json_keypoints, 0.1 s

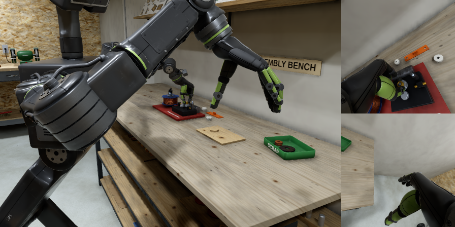R 500 -247 293, 0 0 -100, 100 0 0, 96, tips 15 -12 123, 21 106 124, 4 106 125, -13 107 122, -28 104 102. L 318 663 78, 0 0 -100, -72 -69 0, 7, tips 15 -29 124, 16 -57 126, 7 -45 63, -11 -43 56, -22 -41 51. Base. Camera 428 -825 435, -13 95 -27, 99 13 -1
{"right": {"points": [500.6, -246.6, 413.3, 442.4, -246.6, 293.4, 558.4, -246.6, 293.2], "thumb": [15.0, -12.1, 123.1], "index": [21.1, 105.7, 124.2], "middle": [4.0, 106.3, 125.3], "ring": [-12.5, 106.7, 121.6], "little": [-28.1, 104.4, 102.2]}, "left": {"points": [318.4, 663.9, 198.4, 308.6, 654.2, 78.5, 328.0, 672.7, 78.4], "thumb": [15.2, -29.2, 124.3], "index": [16.2, -57.2, 126.0], "middle": [6.9, -44.8, 62.9], "ring": [-10.5, -43.2, 56.0], "little": [-22.3, -41.4, 50.8]}, "base": [0.0, 0.0, 0.000]}

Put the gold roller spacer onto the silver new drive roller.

{"right": {"points": [500.7, -246.7, 413.3, 442.5, -246.6, 293.4, 558.5, -246.7, 293.2], "thumb": [14.9, -12.0, 123.1]}, "left": {"points": [319.2, 663.6, 200.9, 308.1, 652.7, 80.9, 329.9, 673.5, 80.8], "thumb": [15.2, -26.1, 124.3], "index": [15.2, -60.2, 126.0], "middle": [6.9, -44.7, 63.5], "ring": [-10.7, -43.3, 55.9], "little": [-22.0, -41.4, 50.7]}, "base": [0.1, -0.1, 0.000]}
